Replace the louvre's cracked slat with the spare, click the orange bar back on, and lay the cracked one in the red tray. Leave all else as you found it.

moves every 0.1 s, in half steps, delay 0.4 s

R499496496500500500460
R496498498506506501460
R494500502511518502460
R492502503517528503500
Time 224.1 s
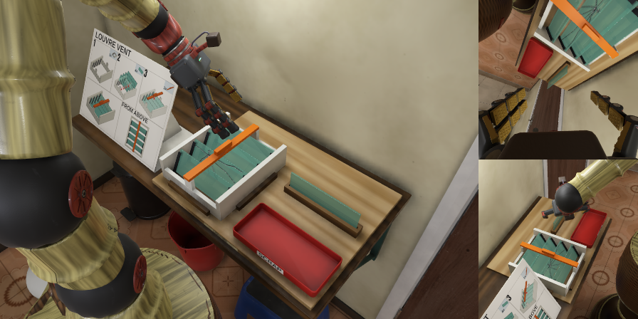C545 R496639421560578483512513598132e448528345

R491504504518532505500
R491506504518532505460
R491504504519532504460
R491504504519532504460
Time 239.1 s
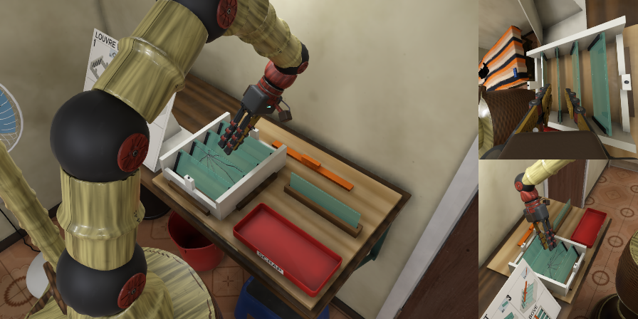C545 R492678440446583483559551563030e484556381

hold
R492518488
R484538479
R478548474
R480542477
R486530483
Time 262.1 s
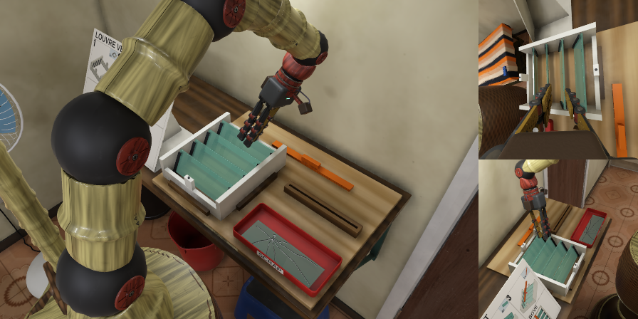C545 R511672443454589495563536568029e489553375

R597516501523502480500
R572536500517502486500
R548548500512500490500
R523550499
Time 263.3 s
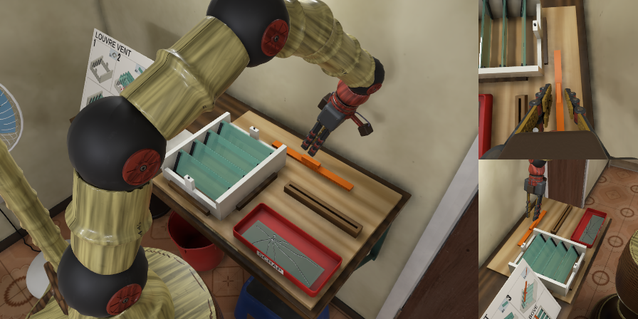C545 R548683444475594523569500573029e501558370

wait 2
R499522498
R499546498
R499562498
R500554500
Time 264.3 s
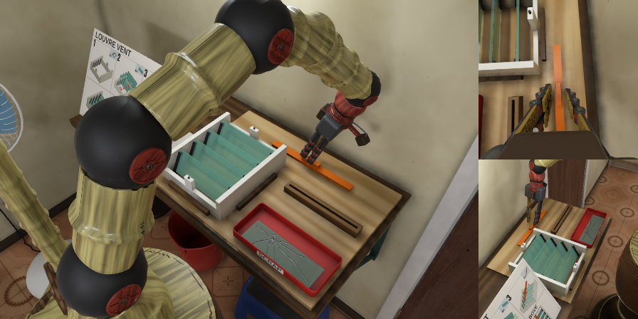C545 R549695445475594523569501573029e504565373

hold
R501498497501500502471
R501496497
hold
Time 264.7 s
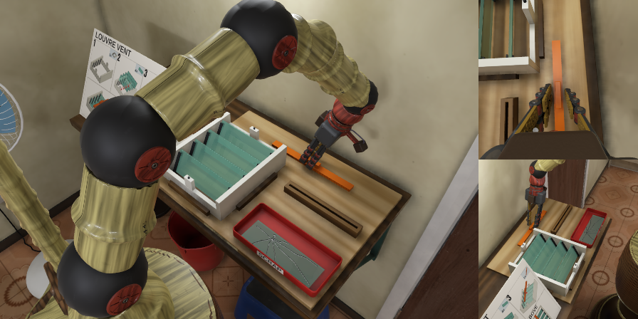C545 R548697445475594523569500573029e505566373

Re498512501
hold
hold
hold
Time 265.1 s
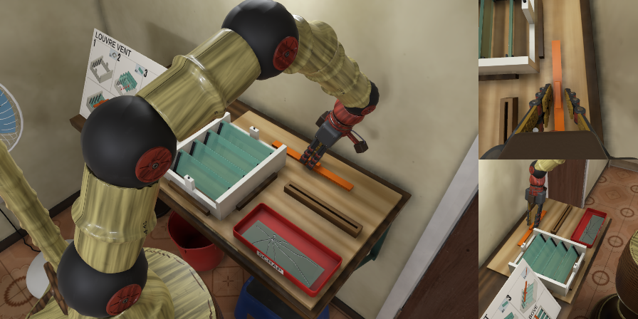C545 R549697445475594524569500573029e505566373

hold
hold
hold
hold
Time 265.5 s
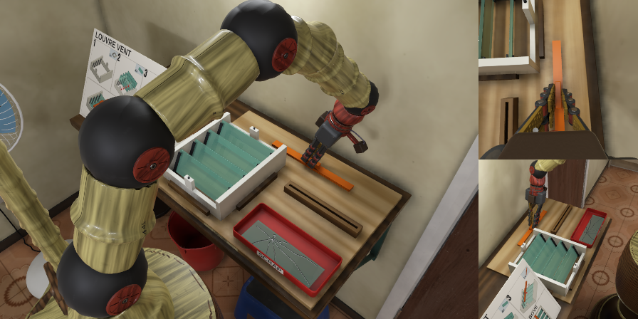C545 R548698445475594523569500573014e505567373

hold
R499458498
R499420498
R501388497
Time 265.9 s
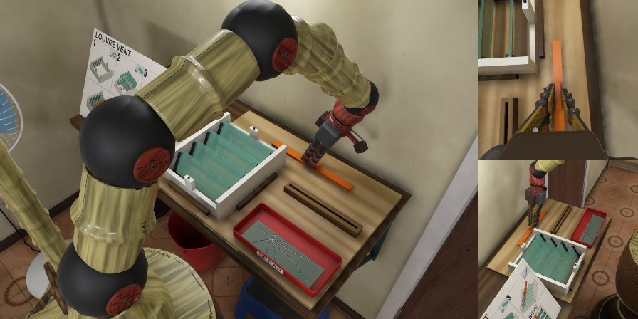C545 R549698445475594524569500573013e505567373

R494386494500502500500
R482394498500512500500
R465412497498524501500
R452442496498532501500
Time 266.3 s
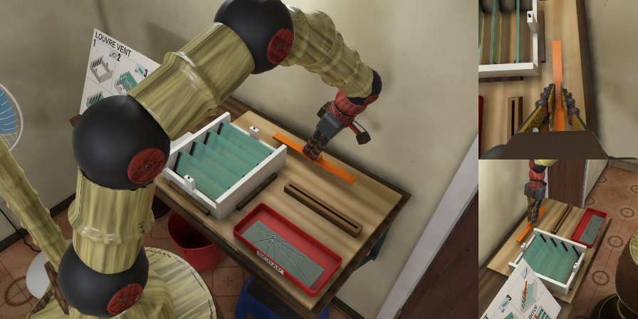C545 R548685445475594524569500573013e501560370

R446466495500536500500
R443486494500538500500
R445492496501540502500
R445494496501540502500
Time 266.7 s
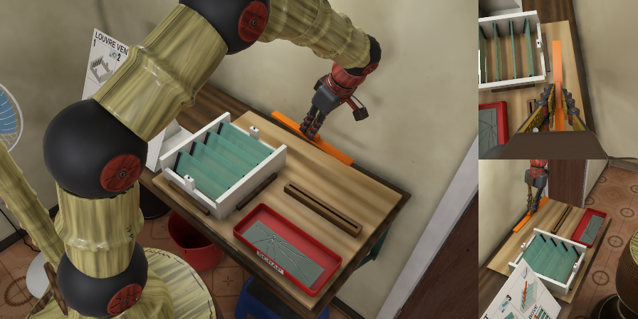C545 R542667445479594527579500561013e491548363

R445496493500538500500
R445496493500538500500
R443498494498538501500
R443498494498538501500
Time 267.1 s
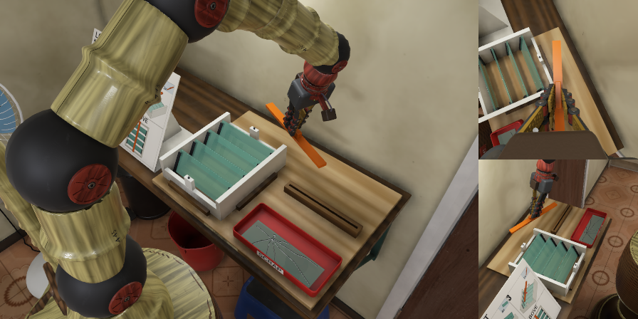C545 R531666444488594532593500537013e480542357

R446498495500538500500
R445496493500540500500
R443498494501540502500
R443498494501538502500
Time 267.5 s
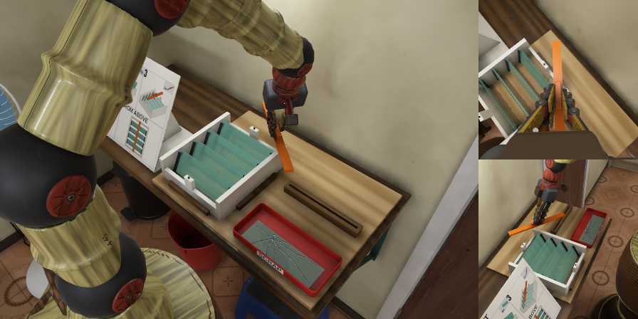C545 R519666444497594534600500509013e471537353

R445498493500538500500
R445496493500540500500
R443498494500540500500
R443500494501540502500
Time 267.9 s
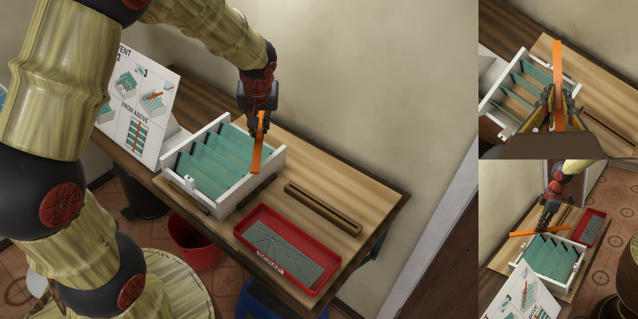C545 R507666443507594534598500481013e463534349

R446502495501540502500
R447506492499538503500
R451510494498536501500
R462518494500526500500
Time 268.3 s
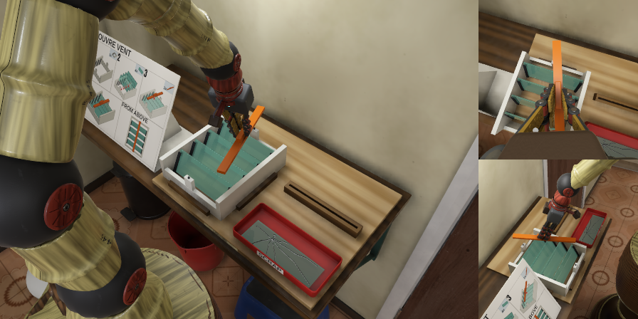C545 R496667442517594531589499454013e456532348

R476526497501516502500
R491526497501508502500
R497522495
R499512496
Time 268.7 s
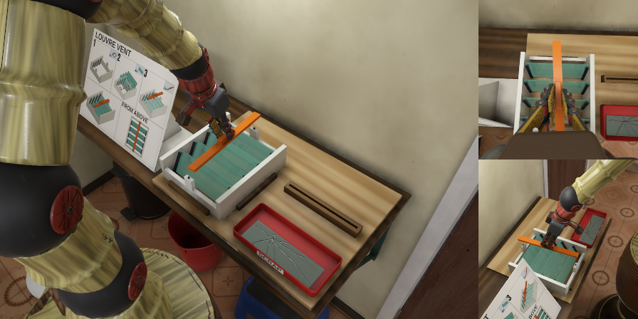C545 R486670442523594525575499434013e452534349

hold
hold
hold
hold
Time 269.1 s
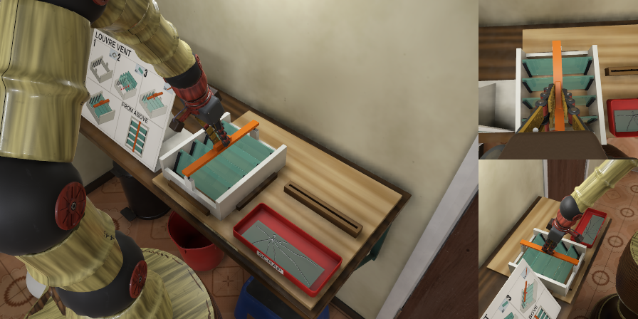C545 R485675442524594524573499432013e453536352

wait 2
R501502497502500499500
R501506497
R501506497
R501504497
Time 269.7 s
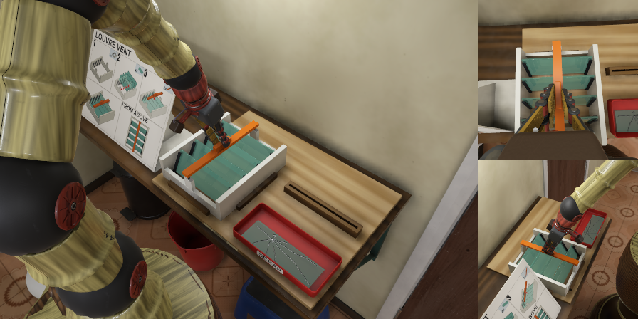C545 R485675442524594525573500432013e453536352

R501504497
R501504497
R499506498
R499510496
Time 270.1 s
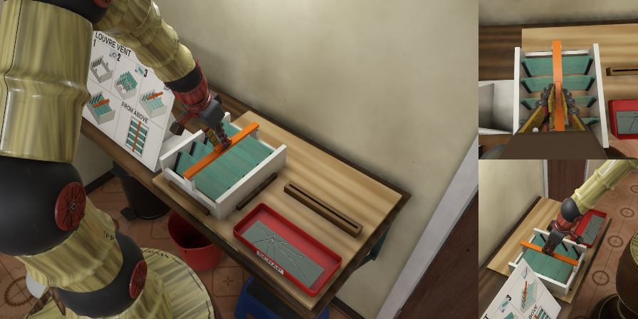C545 R485676442524594525573500432013e453537353

R501510497
R499512496
R501514497
hold
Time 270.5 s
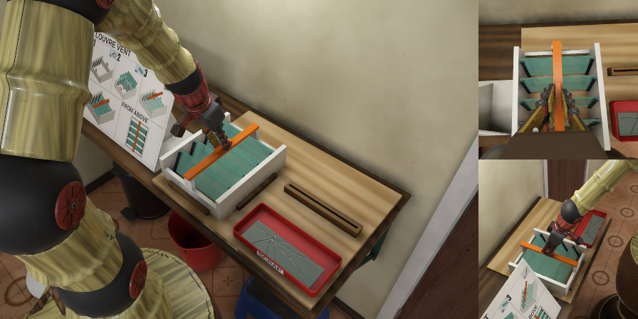C545 R485678442524594525573500432013e453538354

R501508497
R501502497
R501496497
R501490497
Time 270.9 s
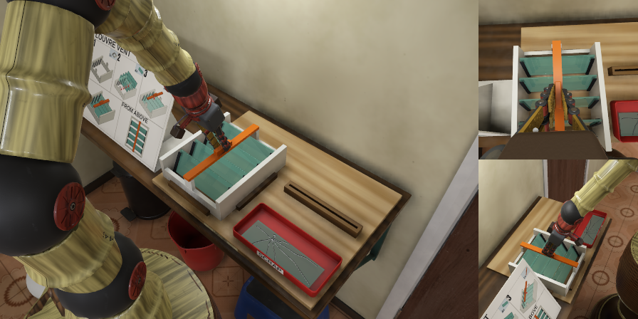C545 R485679442524594526573500432013e453538354

R501490497500500500500
hold
hold
R499496496
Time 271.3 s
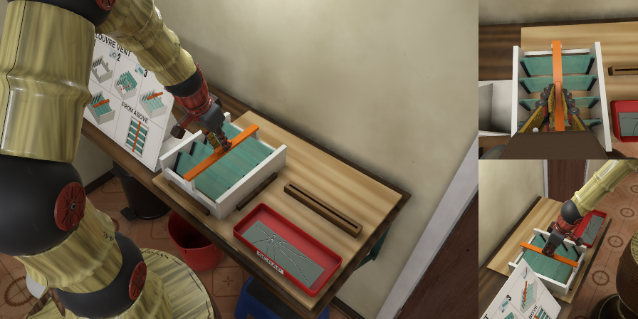C545 R485679442524594526573500432013e453538353

hold
hold
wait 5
R501496497500500500523
hold
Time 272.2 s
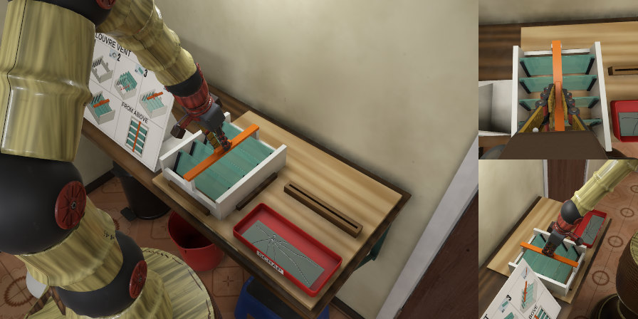C545 R485679442524594526573500432013e453537353

hold
hold
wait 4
R498496497500500500540
R494476492500500500540
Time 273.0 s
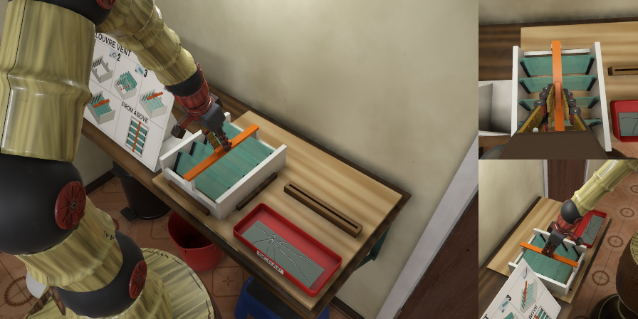C545 R485678442524594526573500432025e453537353

R487442484500500500540
R480414477
R476402471
R476402471
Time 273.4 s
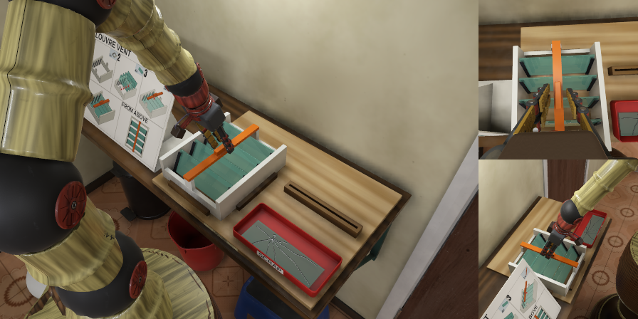C545 R485678442524594525573500431043e453537352

R476408475
R482428481
R488454486
R493474490
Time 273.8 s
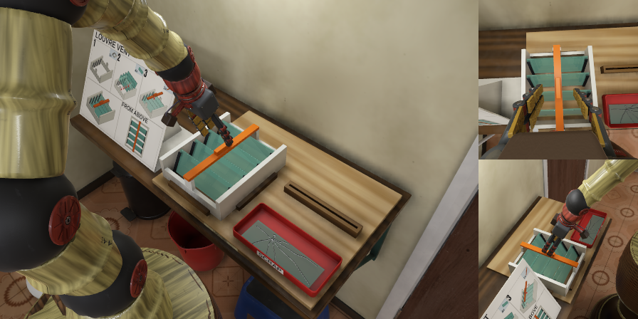C545 R481661437524594526573500432077e449530337

R496484493
hold
hold
hold
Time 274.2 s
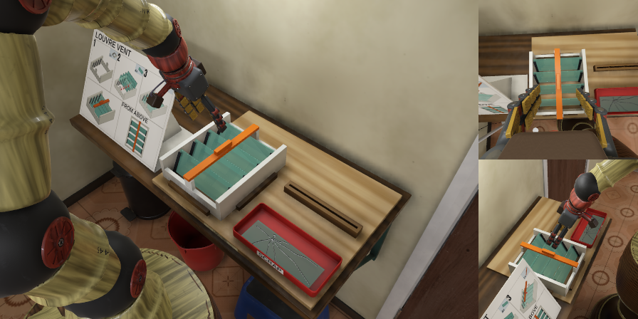C545 R478649434524594526573500432080e447527329

hold
hold
hold
hold
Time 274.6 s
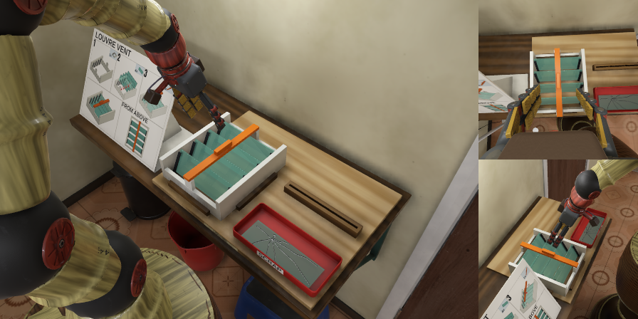C545 R477647433524594525573500432080e447527328

hold
hold
hold
hold
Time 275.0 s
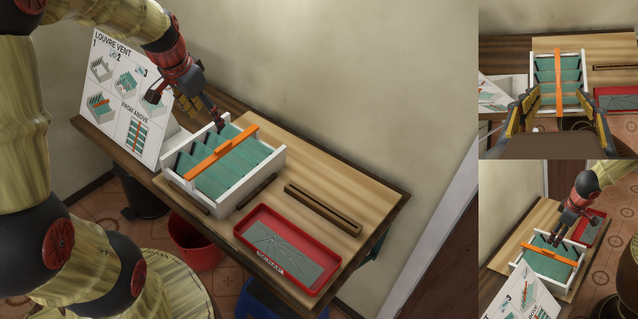C545 R477647433524594525573500432080e447527328

hold
hold
hold
hold
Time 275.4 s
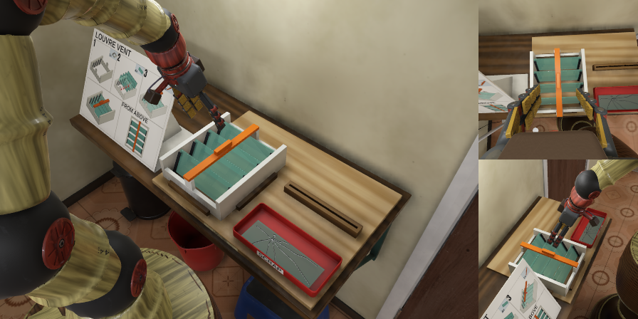C545 R477647433524594525573500432080e447527328

done
